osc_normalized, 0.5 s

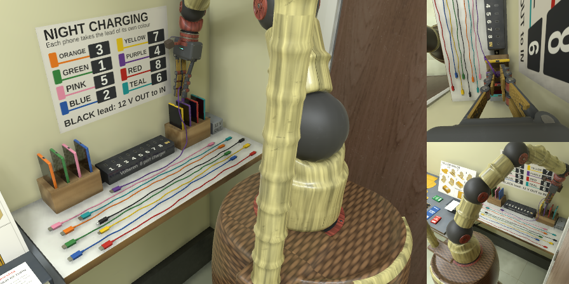R 662 -243 200, 3 19 -98, 100 -1 3, 11. Base. Camera -239 533 695, 60 -62 -51, -72 -70 0

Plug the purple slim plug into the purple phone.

[0.031, -0.010, -0.001, 0.000, 0.000, 0.000, 0.91, 0.000, 0.000, 0.000]
